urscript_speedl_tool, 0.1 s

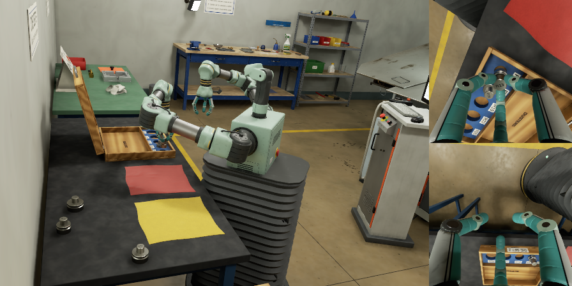R -1 610 2037, 0 100 0, -12 0 -99, 50, tips 0 -33 147, 28 16 146, -29 17 147. L -177 671 1725, 8 99 -7, -17 -5 -98, 17, tips 0 16 145, 14 -8 146, -15 -9 146. Base. Camera 761, 4 36 93, 99 -10 0

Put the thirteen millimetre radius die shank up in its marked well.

speedl(in_tool([0.000, 0.000, 0.000, 0.00, 0.00, 0.00]), a=5) # right
rq_move(166) # right
set_thumb([0.000, 0.000, 0.000]) # right
set_index([0.000, 0.000, 0.000]) # right
set_middle([0.000, 0.000, 0.000]) # right
speedl(in_tool([-0.008, -0.005, 0.027, 0.07, 0.07, 0.01]), a=5) # left
rq_move(251) # left
set_thumb([0.000, 0.000, 0.000]) # left
set_index([0.000, 0.000, 0.000]) # left
set_middle([0.000, 0.000, 0.000]) # left
set_base([0.000, 0.000, 0.00])
